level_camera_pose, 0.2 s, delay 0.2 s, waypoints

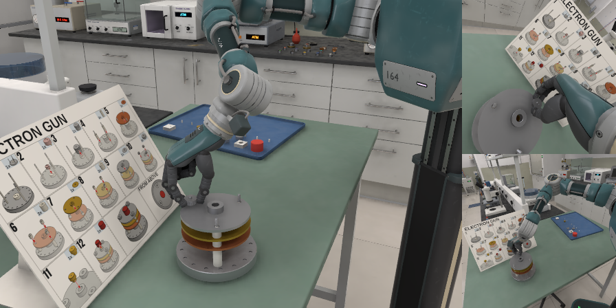R -79 405 708, 1 100 -1, -100 1 -7, 16, tips 14 30 125, 24 60 126, 6 63 126, -10 41 62, -21 39 56. Base. Camera 523, 0 41 91, 100 1 0
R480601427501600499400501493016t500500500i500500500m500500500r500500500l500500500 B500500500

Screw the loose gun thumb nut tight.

R480602427501600499401501514001t502519494i499491498m500492496r500501498
